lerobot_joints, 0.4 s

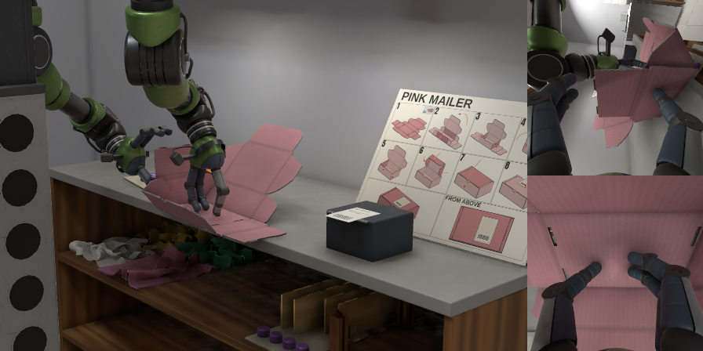R joints -45 5 71 -29 -107 -44, 357 -20 18, 0 -3 -100, 3 100 -3, 36, tips 0 -28 145, 12 25 145, -12 25 145. L joints 27 -9 72 49 -88 -124, 340 115 104, 11 -99 6, 1 -5 -100, 107, tips 0 63 146, 12 -61 147, -12 -61 146. Torso joints 827. Base. Camera -735 -1424 476, 65 73 -21, 75 -67 0
{"right_j1.pos": -44.8, "right_j2.pos": 4.8, "right_j3.pos": 71.3, "right_j4.pos": -28.6, "right_j5.pos": -106.5, "right_j6.pos": -44.4, "right_grip.pos": 28, "right_thumb_x.pos": 0.0, "right_thumb_y.pos": -28.0, "right_thumb_z.pos": 145.1, "right_index_x.pos": 11.5, "right_index_y.pos": 25.2, "right_index_z.pos": 144.9, "right_middle_x.pos": -11.5, "right_middle_y.pos": 24.9, "right_middle_z.pos": 144.9, "left_j1.pos": 26.8, "left_j2.pos": -9.4, "left_j3.pos": 72.2, "left_j4.pos": 48.6, "left_j5.pos": -88.4, "left_j6.pos": -123.6, "left_grip.pos": 85, "left_thumb_x.pos": 0.0, "left_thumb_y.pos": 63.2, "left_thumb_z.pos": 145.6, "left_index_x.pos": 11.5, "left_index_y.pos": -60.6, "left_index_z.pos": 147.0, "left_middle_x.pos": -11.5, "left_middle_y.pos": -60.9, "left_middle_z.pos": 146.5, "t1.pos": 826.9, "forward.pos": 0.0, "left.pos": 0.0, "turn_left.pos": 0.0}

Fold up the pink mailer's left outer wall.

{"right_j1.pos": -44.9, "right_j2.pos": 4.9, "right_j3.pos": 69.6, "right_j4.pos": -28.6, "right_j5.pos": -105.3, "right_j6.pos": -43.9, "right_grip.pos": 30, "right_thumb_x.pos": 0.0, "right_thumb_y.pos": -28.2, "right_thumb_z.pos": 145.6, "right_index_x.pos": 11.5, "right_index_y.pos": 27.1, "right_index_z.pos": 146.2, "right_middle_x.pos": -11.5, "right_middle_y.pos": 27.4, "right_middle_z.pos": 146.2, "left_j1.pos": 25.0, "left_j2.pos": -7.9, "left_j3.pos": 67.0, "left_j4.pos": 54.1, "left_j5.pos": -88.0, "left_j6.pos": -125.6, "left_grip.pos": 81, "left_thumb_x.pos": 0.0, "left_thumb_y.pos": 58.9, "left_thumb_z.pos": 146.5, "left_index_x.pos": 11.5, "left_index_y.pos": -60.4, "left_index_z.pos": 146.8, "left_middle_x.pos": -11.5, "left_middle_y.pos": -60.5, "left_middle_z.pos": 146.3, "t1.pos": 826.1, "forward.pos": -0.1, "left.pos": 0.0, "turn_left.pos": 0.0}
